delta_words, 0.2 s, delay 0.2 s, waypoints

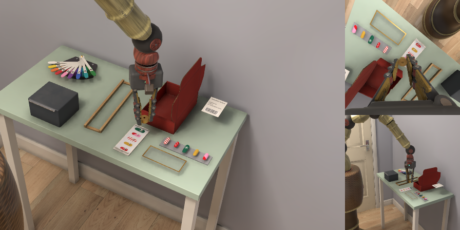R -13 935 1058, 1 100 0, -98 1 -20, 24. Camera 1043, 5 66 75, 100 -8 0

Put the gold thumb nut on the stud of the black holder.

R left 70 up 11 away 98 ccw 18 close 24
